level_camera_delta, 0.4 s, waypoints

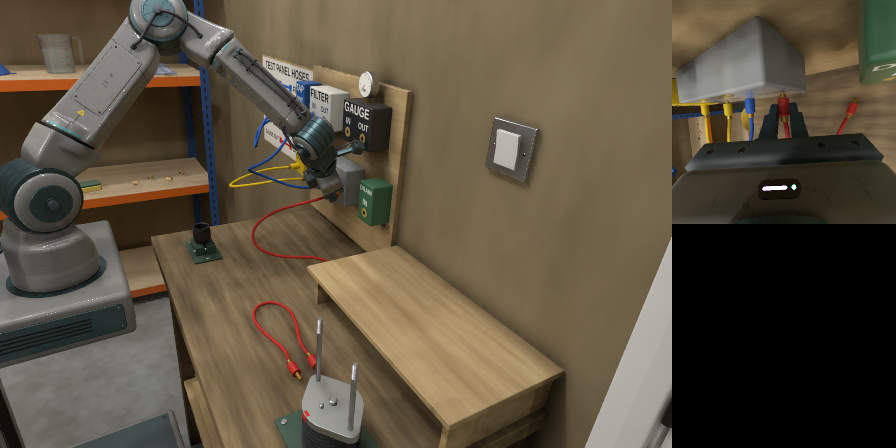R 5 409 1028, 17 78 61, 41 50 -76, 15. Camera 582, 2 43 90, 100 -5 0

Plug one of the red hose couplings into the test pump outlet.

R510500506500500499485
